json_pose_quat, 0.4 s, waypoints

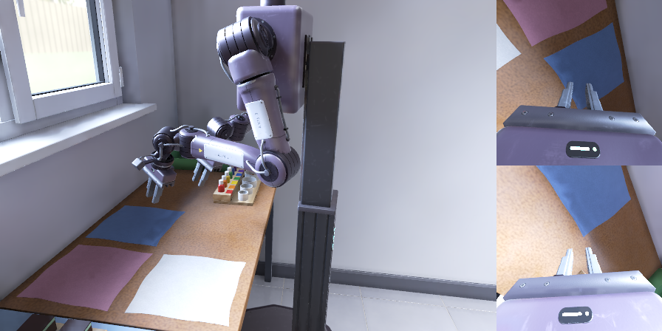R 313 -24 141, 39 3 -92, 84 -43 34, 24. L 399 145 141, 35 -7 -94, 84 -43 34, 24. Base. Camera -177 1064 606, 26 -91 -33, -96 -27 1
{"right": {"position": [0.313, -0.024, 0.141], "rotation": [0.095, 0.826, 0.527, 0.176], "gripper": 0.024}, "left": {"position": [0.399, 0.145, 0.141], "rotation": [0.123, 0.835, 0.520, 0.131], "gripper": 0.024}, "base": [0.000, 0.000, 0.000]}

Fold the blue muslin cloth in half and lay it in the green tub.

{"right": {"position": [0.313, -0.025, 0.142], "rotation": [0.094, 0.826, 0.527, 0.178]}, "left": {"position": [0.399, 0.144, 0.141], "rotation": [0.122, 0.835, 0.520, 0.132]}, "base": [-0.018, 0.029, 0.100]}
